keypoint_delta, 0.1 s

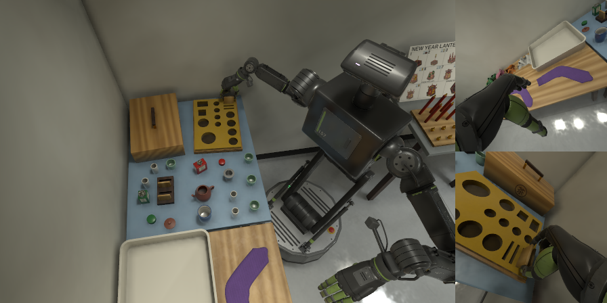R 5 1158 1102, -4 100 -3, -99 -4 -9, 33, tips 15 13 124, 15 77 125, 6 45 62, -10 43 56, -22 42 51. L 318 892 141, 1 100 0, 94 -1 35, 96, tips 15 12 123, 21 -106 124, 4 -106 125, -13 -107 122, -28 -104 102. Base. Camera 1236, 0 84 54, 100 0 0

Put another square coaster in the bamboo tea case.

R494506500493497498522501501t501517498i502483497m500500500r500500500l501500500 L500500500500500500500500500 B500500500
